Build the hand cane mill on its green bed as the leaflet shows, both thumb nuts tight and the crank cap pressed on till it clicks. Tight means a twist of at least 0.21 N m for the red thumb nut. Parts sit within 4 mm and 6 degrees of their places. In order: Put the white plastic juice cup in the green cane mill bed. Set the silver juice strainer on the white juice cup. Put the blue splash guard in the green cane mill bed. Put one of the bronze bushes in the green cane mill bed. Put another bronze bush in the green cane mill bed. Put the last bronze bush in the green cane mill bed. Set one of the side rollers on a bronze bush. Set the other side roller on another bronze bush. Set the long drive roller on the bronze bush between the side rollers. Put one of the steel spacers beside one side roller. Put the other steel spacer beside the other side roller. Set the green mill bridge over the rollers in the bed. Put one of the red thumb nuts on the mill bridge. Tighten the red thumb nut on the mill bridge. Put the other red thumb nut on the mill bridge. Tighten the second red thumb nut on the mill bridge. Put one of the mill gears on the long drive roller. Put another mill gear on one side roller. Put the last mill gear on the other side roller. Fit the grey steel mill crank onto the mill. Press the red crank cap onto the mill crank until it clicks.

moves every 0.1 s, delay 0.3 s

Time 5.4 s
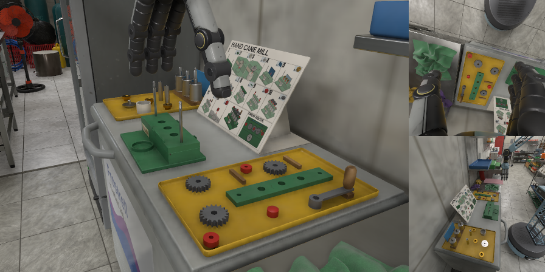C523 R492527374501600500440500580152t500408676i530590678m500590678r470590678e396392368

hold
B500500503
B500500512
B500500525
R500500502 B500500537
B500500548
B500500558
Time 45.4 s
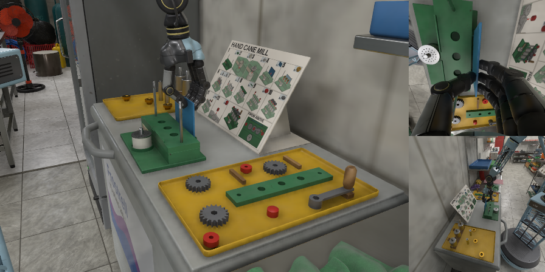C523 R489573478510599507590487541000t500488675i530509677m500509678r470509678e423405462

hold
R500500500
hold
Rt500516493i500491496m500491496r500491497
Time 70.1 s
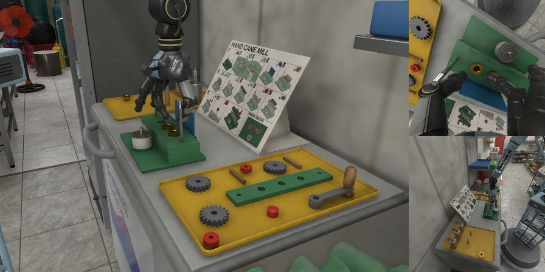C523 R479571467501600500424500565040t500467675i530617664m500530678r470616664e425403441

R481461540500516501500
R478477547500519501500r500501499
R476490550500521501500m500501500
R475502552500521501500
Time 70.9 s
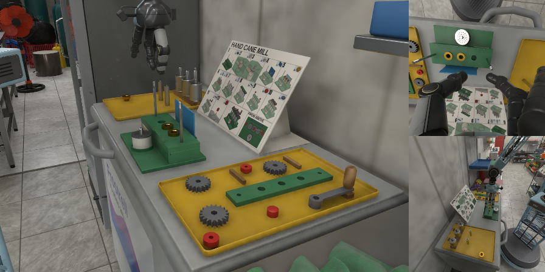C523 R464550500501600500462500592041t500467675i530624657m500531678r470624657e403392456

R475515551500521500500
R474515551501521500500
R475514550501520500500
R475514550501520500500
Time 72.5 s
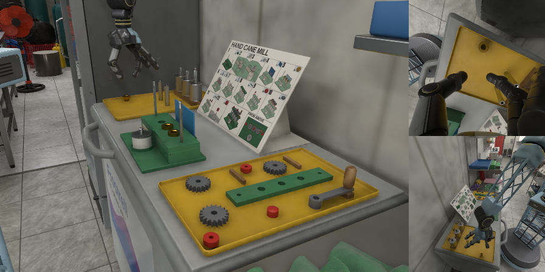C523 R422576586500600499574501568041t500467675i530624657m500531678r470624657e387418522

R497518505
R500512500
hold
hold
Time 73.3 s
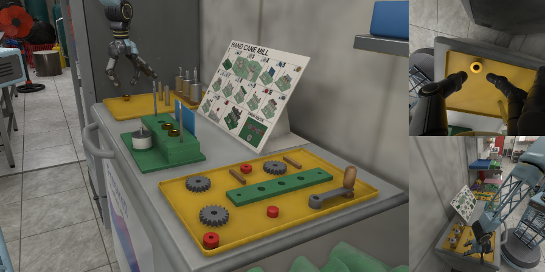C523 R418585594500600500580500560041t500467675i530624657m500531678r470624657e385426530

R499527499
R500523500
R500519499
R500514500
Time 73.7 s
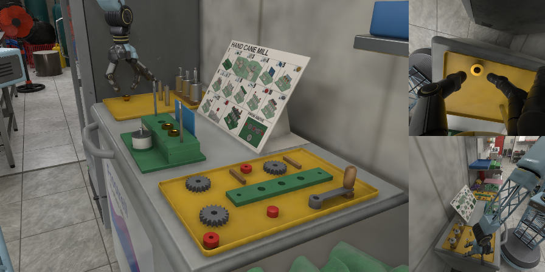C523 R418593593500600499580501560045t500465675i530624657m500533678r470624657e387430533

R500508500
hold
hold
hold
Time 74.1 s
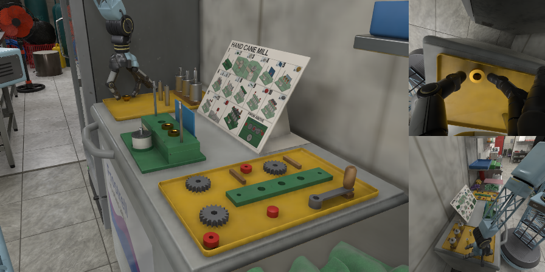C523 R418599593500600499580501560046t500464675i530624657m500533678r470624657e388435536

hold
Rt500503500m500497500
Rt500506500m500494500
Rt500509500m500491500
R500500500500501499500t500511500m500489500
Rt500511500m500490500
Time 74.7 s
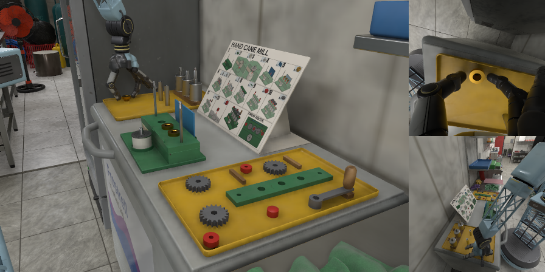C523 R418599593500600500580500560041t500466675i530624657m500531678r470624657e388435536

R500500500500500500500t500503499i500499501m500493498r500498502
Rt500507497i500495504m500485494r500494505
Rt500512495i500493506m500477490r500493506
Rt500513495i500492506m500479492r500492506
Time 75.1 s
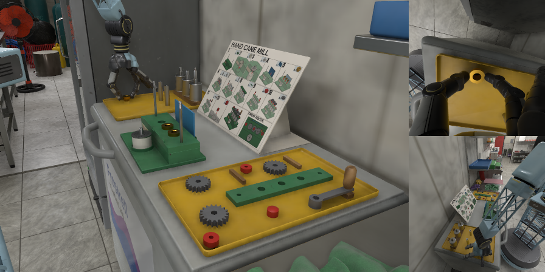C523 R418599593500600500581500559031t500472677i530624657m500527679r470624657e387434536

Rt500516495i500492506m500478492r500492506
R500498500i500492506r500492506
R500490500t500511497i500492505m500484495r500492505
R500479499t500507498i500492505m500490497r500492505
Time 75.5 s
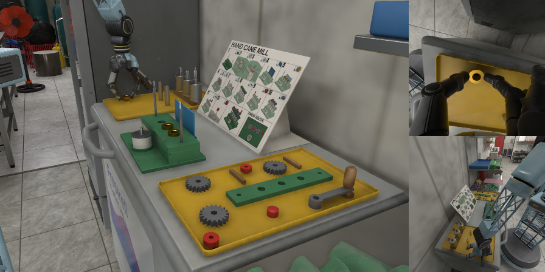C523 R418599593500600500581500559030t500472676i530615665m500525678r470615665e388435536

R501465497500502500500i500492505r500492505
R503456493500505500500t500508498i500492505m500488496r500492505
R509452484500512500500t500509497i500493504m500485495r500492504
R514454473500520500500t500511497i500496502m500483494
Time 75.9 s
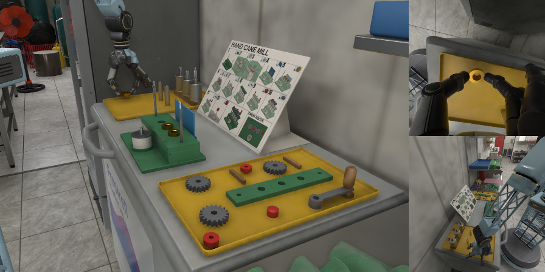C523 R418591593500600500581500558031t500472676i530605671m500526678r470605671e386429532

R517461466500526500500t500512496m500481493r500496502
R519469462499529500500t500514496i500498500m500479493r500497501
R520476460499530500500t500515495i500498501m500477491
R521480459499531500500i500497501
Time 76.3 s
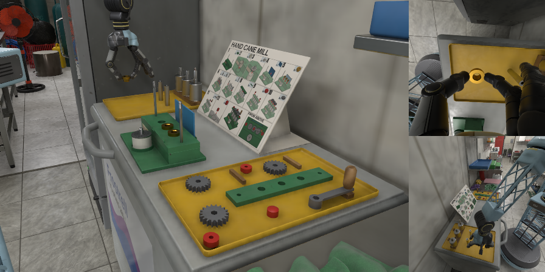C523 R423572583501600501594499535030t500472676i530599675m500525678r470597675e382415520

R521483457499531500500i500497501
R521485457499531500500m500477492
R522485458499532500500
R522485458499532500500
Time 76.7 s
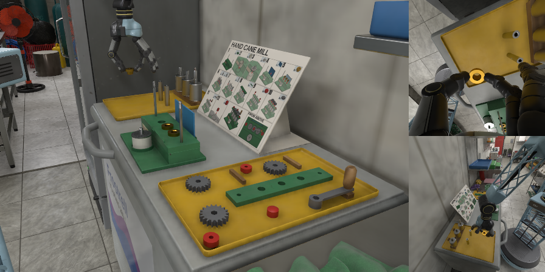C523 R432563565500600501600500491030t500472676i530595676m500525678r470595676e379407511

R521485458499531500500
R521485458499531500500e500489482
R521485458499532500500
R522485458499532500500
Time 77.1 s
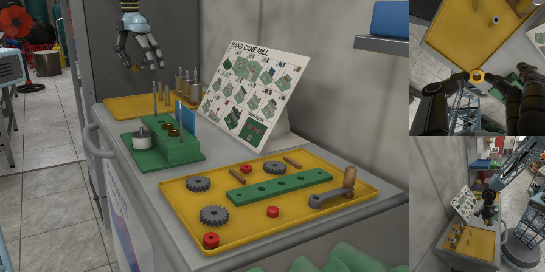C523 R441557548500600500585500447030t500472675i530594676m500525678r470595676e378401503

R521486458499531500500
R521486458499531500500
R521486458499531499500
R521487458499532499500
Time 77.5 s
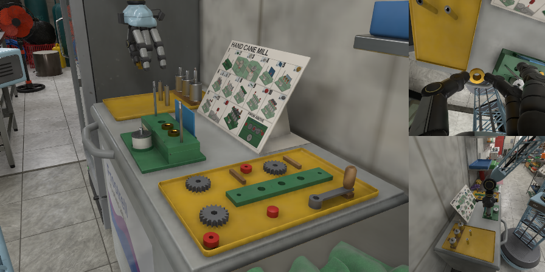C523 R449551530500600500551500414030t500472675i530594676m500525678r470595676e378397496

R521492458499532500500
R522500458499532500500
R521513459499530500500
R519526463499528500500
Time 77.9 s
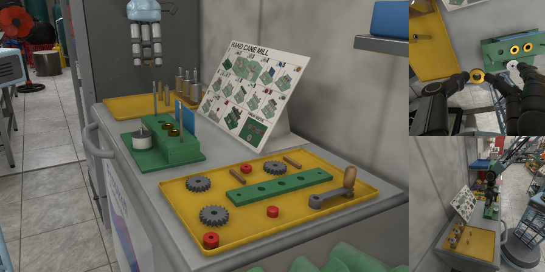C523 R458546512500600500506500400030t500472675i530594676m500525678r470595676e379395492

R515541470499523500500
R512552477500517499500
R507558486500510499500
R503557492500505499500
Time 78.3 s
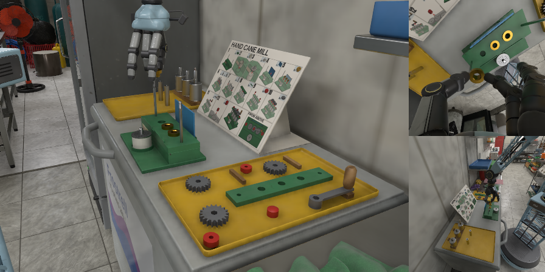C523 R466556496499600500466499406030t500472675i530594676m500525678r470595676e389401498

R501546497
R500532499
R499515500
R499504501500500500500
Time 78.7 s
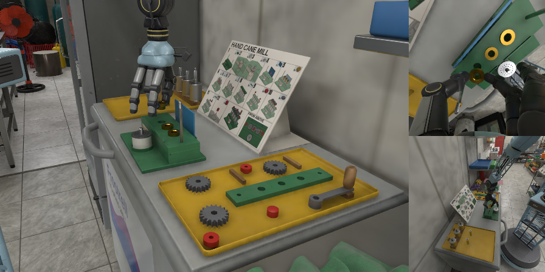C523 R468579492499600499456499410030t500472675i530594676m500525678r470595676e406413504

R499500501
hold
hold
hold
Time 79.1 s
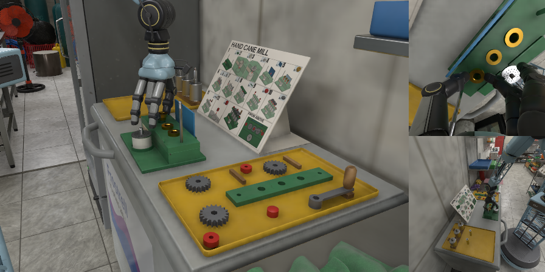C523 R468583492499600499456499410030t500472675i530594676m500525678r470595676e409416505

hold
R500501500
R499502500
R499504500
R500505500
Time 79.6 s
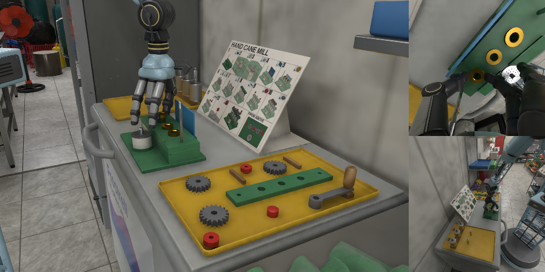C523 R468584492499600500457499410030t500472675i530594676m500525678r470595676e410416505

R501505500
R500505500
R500503500
hold
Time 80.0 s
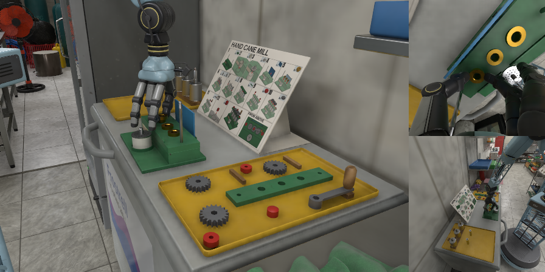C523 R468586492499600499457499410029t500473675i530594676m500525678r470595676e411417505

hold
hold
Rt500507498m500488496
Rt500499500m500499500
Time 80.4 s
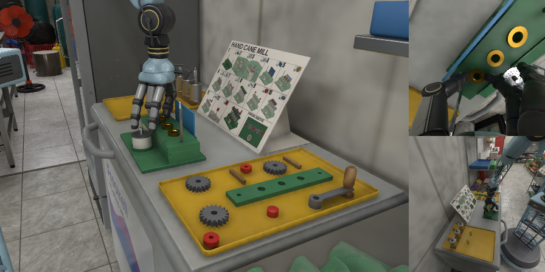C523 R468587492499600500457499410030t500473675i530594676m500525678r470595676e412418505

Rm500501500
hold
Rt500499500
Rm500500499
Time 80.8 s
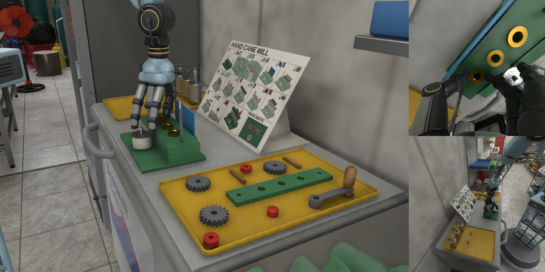C523 R468587492499600500457499410033t500471676i530594676m500527678r470595676e412418505

R500498500t500495500i500502499m500504500r500502499
R500495500t500495500i500515492m500506500r500515492
R500488500t500495500i500520489r500520489
R500478500i500520488r500519488
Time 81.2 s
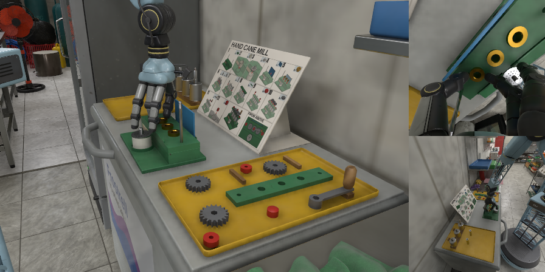C523 R468586492499600500457499410035t500470676i530595676m500528678r470595676e411417505

R500463504500499500500i500515489r500514490
R500451511500498500500i500510492r500510492
R501448524499495500500i500506495r500507494
R502452537498492501500i500504497
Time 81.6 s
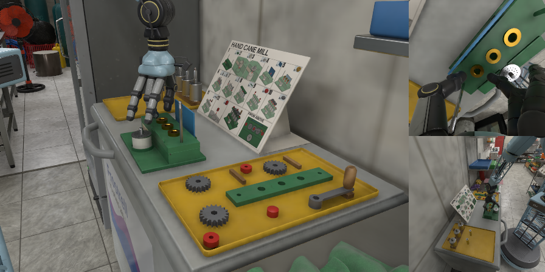C523 R468577492500600500457500410045t500465676i530618663m500533678r470617663e404412504

R503463550498490501500
R503473557499488501500r500501499
R503484562499487501500
R504491564499487500500
